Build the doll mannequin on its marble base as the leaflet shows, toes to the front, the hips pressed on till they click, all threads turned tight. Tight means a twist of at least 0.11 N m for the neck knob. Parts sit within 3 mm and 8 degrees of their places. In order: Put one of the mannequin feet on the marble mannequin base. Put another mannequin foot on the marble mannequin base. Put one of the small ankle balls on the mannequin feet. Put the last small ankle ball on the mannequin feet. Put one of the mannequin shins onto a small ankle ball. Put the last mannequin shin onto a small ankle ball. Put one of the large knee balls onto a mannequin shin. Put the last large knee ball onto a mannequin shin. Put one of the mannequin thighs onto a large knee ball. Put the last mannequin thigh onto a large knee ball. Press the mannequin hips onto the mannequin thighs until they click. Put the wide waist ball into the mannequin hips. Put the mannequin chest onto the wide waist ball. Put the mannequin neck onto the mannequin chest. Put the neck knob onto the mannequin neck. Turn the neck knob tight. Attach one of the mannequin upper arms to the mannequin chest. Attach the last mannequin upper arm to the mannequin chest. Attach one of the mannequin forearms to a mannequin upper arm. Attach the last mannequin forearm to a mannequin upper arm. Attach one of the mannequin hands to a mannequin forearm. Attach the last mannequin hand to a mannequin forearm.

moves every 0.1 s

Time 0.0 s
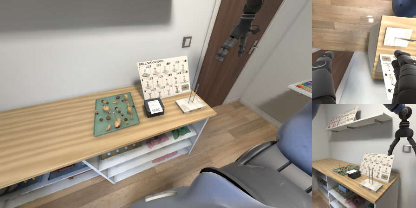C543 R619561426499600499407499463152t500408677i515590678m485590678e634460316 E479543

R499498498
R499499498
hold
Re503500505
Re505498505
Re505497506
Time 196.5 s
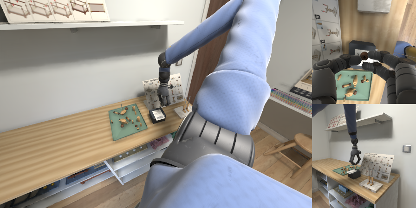C540 R516641417500600499542499409007t500482659i515518661m485506659e592486381 E444540

R555483517e519478472
R556483517499500499500e516480473
R557484517e513483475
R557484517e512485477
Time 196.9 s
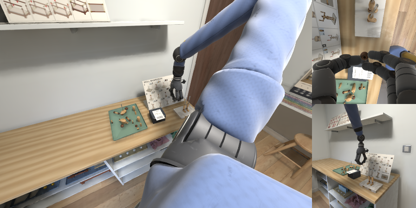C540 R541634425500600498543498410007t500482659i515518661m485506659e600476368 E444540

R557484517e510487480
R557486517e508490484
R552490516e506495489
R539496511t500503499i500494496
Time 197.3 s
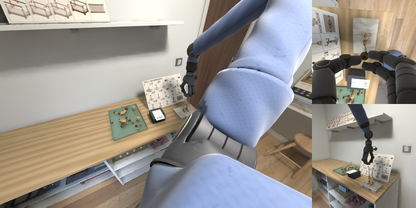C540 R564630433500600498542498410007t500482659i515518661m485506659e604470359 E444540

R525500507
R512500503
hold
hold
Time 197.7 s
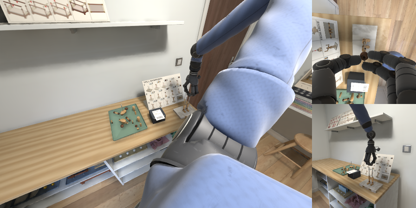C540 R569630434500600498543498410007t500482659i515517660m485506659e604470358 E444540

hold
hold
R501500499
R506503500504500502500
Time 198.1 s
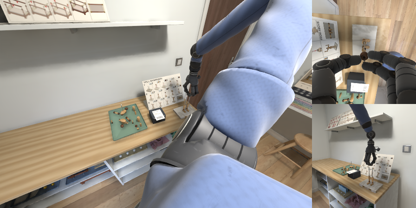C540 R569631435500600499543499410007t500482659i515517660m485506659e604470358 E444540

R510505500507500504500
R508505499505500503500
R503504499
R499504499501500500500
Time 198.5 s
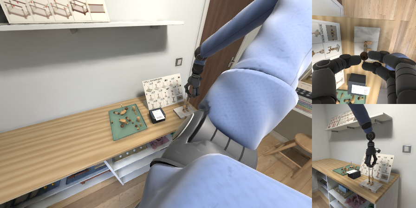C540 R571634435497600504543505410007t500482659i515517660m485505659e609472355 E444540

R499504499
R500502499
R500501499
R500501498
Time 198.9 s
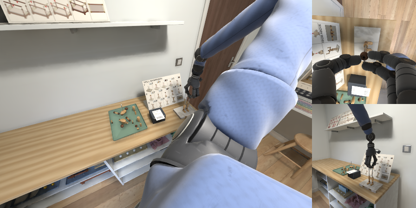C540 R571635435497600505542506410007t500482659i515518660m485505659e609473355 E444540

R500501498
R500500499
hold
hold
R500507499500500501500t500504498m500499500
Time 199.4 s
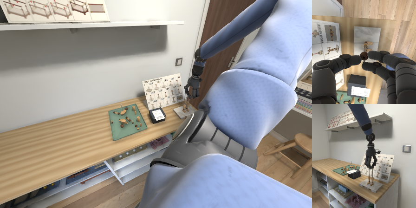C540 R571636435497600505542506410007t500482659i515518660m485505659e610473356 E444540

R500517498501500502500
R499524499501500501500t500505498
R500526499
R499528499
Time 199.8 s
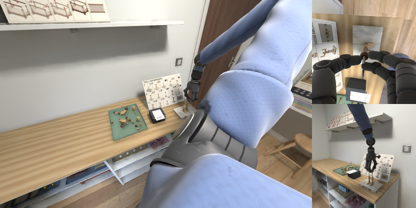C540 R571646435495600505542507410006t500483659i515518660m485505659e611480360 E444540

R499527498
R500521498
R500514498t500503498i500495498
R500507498t500501499i500498499
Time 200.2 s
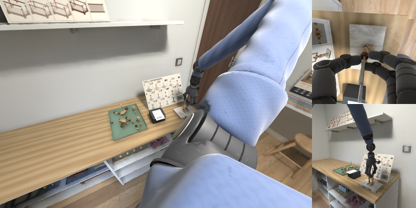C540 R571656435495600505542507410006t500483659i515518660m485505659e611486365 E444540

Rt500499500i500501500m500501500
Rt500497500i500503500m500503500
Rt500496500i500504500m500504500
Rt500495500i500505500m500505500
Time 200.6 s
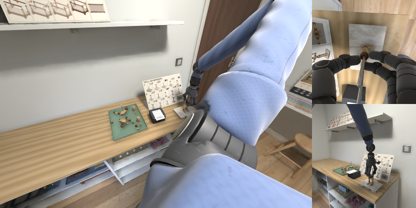C540 R571657435495600505542507410011t500480659i515520660m485507659e612486366 E444540

R500498499t500495500i500506500m500514501
Rt500497500i500502500m500513501
Ri500498500m500510501
Ri500497500
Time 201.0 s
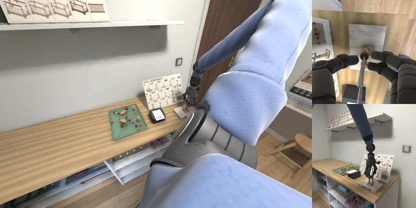C540 R571657435495600505542507410023t500476659i515524660m485520660e612486366 E444540

hold
Rt500501500m500501500
hold
hold
R500487499
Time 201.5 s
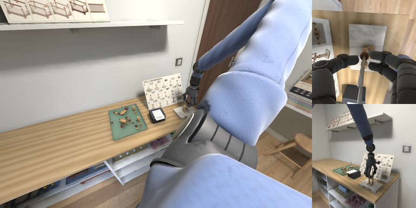C540 R571656435495600505542507410023t500477659i515522660m485522660e612486366 E444540

R499474499
R499459499
R498449498
R486453493500502500500
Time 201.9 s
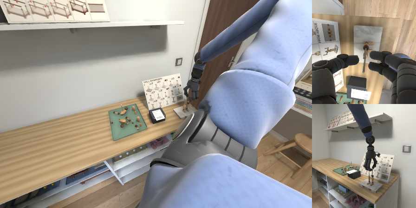C540 R570638435495600506542508409022t500477659i515522660m485522660e611476357 E444540

R471466488499505500500
R458487483499510500500
R448504480499514500500
R444513479499517500500
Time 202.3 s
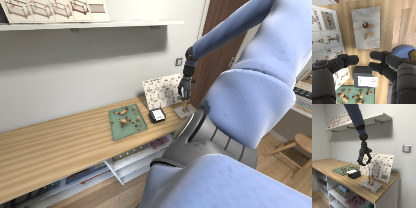C540 R551634427497600506526507404022t500477659i515522660m485522660e608474358 E444540

R444514478499519500500
R444514477499521500500
R444515477498522500500
R445515477498523500500
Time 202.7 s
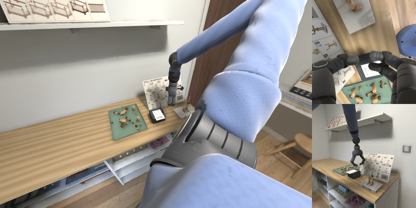C540 R526641418499600504493504400022t500477659i515522660m485522660e604485372 E444540

R446515477499524501500
R449514479499524501500
R452513480499522500500
R462510484499518500500e485540529
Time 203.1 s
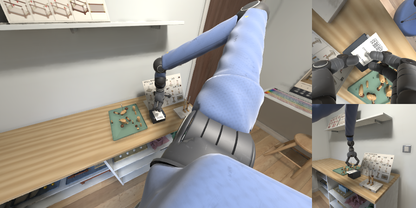C540 R504648409501600503459503409022t500477659i515522660m485522660e597504388 E444540

R473507488499512501500
R480504490500509501500
R482503491500508501500
R482504491499507500500e497534514
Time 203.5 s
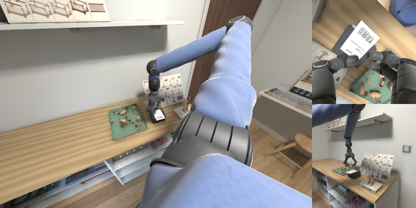C540 R496650405500600502447502415022t500477659i515522660m485522660e593515396 E444540

R481505492499508500500e493537515
R482505493500508500500e491522512
R484504493500507500500e484504509
R484503492500506500500e480488507
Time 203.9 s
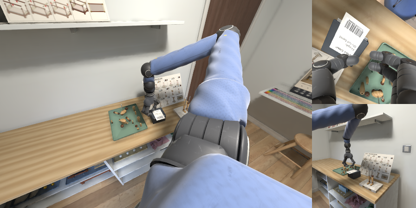C540 R488653402501600501437502422022t500477659i515522660m485522660e587523401 E444540

R483502492500506501500e475479505
R483503492500506501500e475480505
R485503493500506501500e475483504
R483504493499507501500e471480503
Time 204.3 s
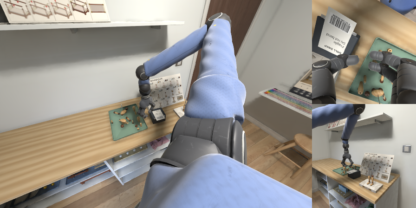C540 R481655399501600501430502429022t500477659i515522660m485522660e573512404 E444540

R477507490499509501500e456473503
R470510487500510501500e445473504
R467512486500511502500e450487506
R467517486499510502500
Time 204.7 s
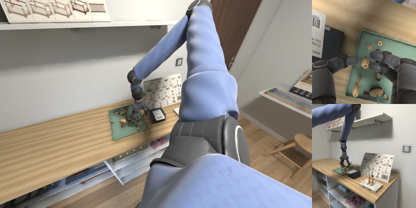C540 R468661394501600501419502441022t500477659i515522660m485522660e548501406 E444540

R469521487499509502500
R473523489499508502500
R482522492
R492518495500501501500
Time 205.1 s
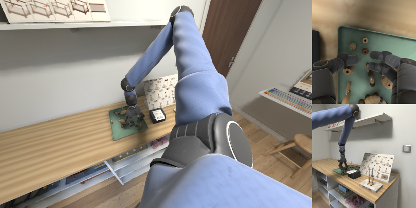C540 R458672390501600500414500448022t500477659i515522660m485522660e531506409 E444540

R498508498
hold
hold
hold
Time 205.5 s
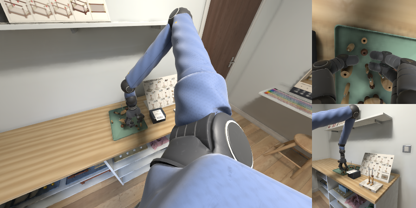C540 R457673390500600500414500448022t500477659i515522660m485522660e529507410 E444540

R499506499
R499513499
R500514499
R500510499
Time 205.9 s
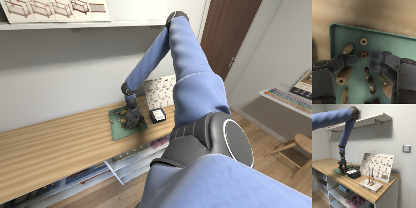C540 R457679390500600500414500448022t500477659i515522660m485522660e526510411 E444540

R500505499
hold
hold
Rt500504500i500496500m500496500
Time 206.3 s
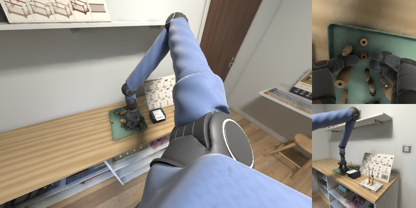C540 R457680390500600500414500448022t500477659i515522660m485522660e525511411 E444540

Rt500505500i500495500m500495500
Ri500495500m500495500
Rt500504500i500495500m500495500
Rt500498500i500500501m500495500
